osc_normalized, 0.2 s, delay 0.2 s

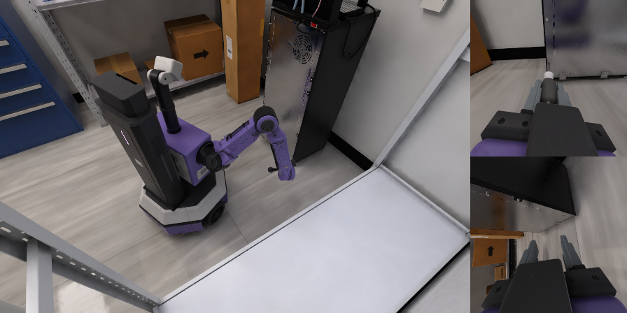R 440 -445 293, 80 32 -50, -21 -64 -74, 47. L 588 2 109, 92 -38 -5, -38 -89 -23, 29. Base. Camera -403 -727 1312, 51 41 -76, 60 -80 -3

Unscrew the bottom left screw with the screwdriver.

[0.000, 0.000, 0.000, 0.000, 0.000, 0.000, 0.00, 0.018, -0.006, 0.001, 0.216, -0.081, -0.010, 0.58, 0.000, 0.000, 0.000]
